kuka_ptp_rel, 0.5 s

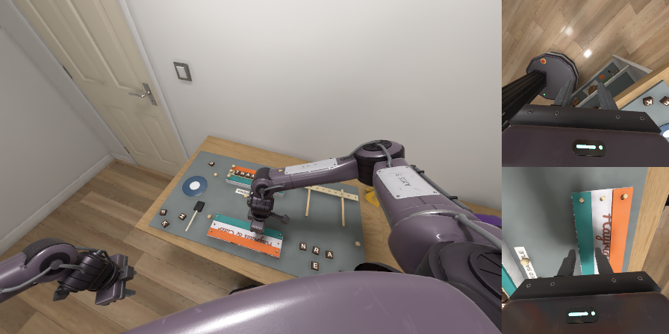R joints 69 34 -106 99 -65 -22 94, 382 -119 872, 0 0 -100, -86 51 0, 37. L joints 60 82 -98 120 -59 -22 39, 293 336 910, -1 1 -100, 99 10 -1, 47. Torso joints 870. Base. Head -14 50. Camera 130 -17 1577, 62 -16 -77, -25 -97 0

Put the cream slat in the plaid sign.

R: PTP_REL {A1 3.66, A2 17.52, A3 -1.03, A4 2.08, A5 3.29, A6 5.06, A7 -15.16}
R: GRIP(46.9)
L: PTP_REL {A1 -0.02, A2 -0.02, A3 -0.01, A4 -0.09, A5 0.06, A6 0.04, A7 -0.07}
